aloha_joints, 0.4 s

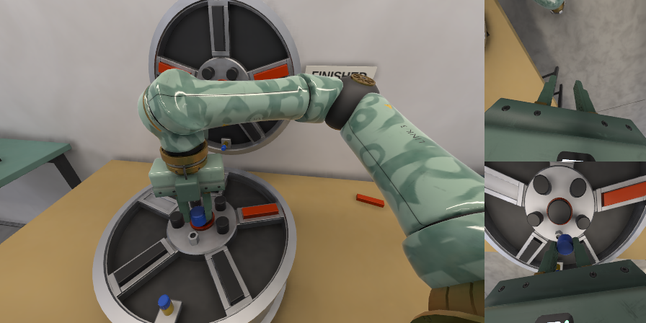R joints 118 32 -90 113 143 -113 -39, 438 -100 243, 0 0 -100, -39 -92 0, 29. L joints 151 85 -117 117 156 -137 102, 385 423 269, -1 0 -100, -28 96 0, 35. Torso joints 236. Base. Head -32 34. Camera 186 -46 529, 71 -44 -56, -52 -85 0
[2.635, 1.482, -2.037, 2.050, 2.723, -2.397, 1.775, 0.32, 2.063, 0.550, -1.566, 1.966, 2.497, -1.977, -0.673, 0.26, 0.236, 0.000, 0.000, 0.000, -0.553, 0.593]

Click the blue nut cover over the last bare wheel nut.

[2.635, 1.483, -2.037, 2.049, 2.723, -2.396, 1.773, 0.32, 2.013, 0.498, -1.568, 1.950, 2.427, -1.943, -0.675, 0.00, 0.236, 0.000, 0.000, 0.000, -0.552, 0.594]
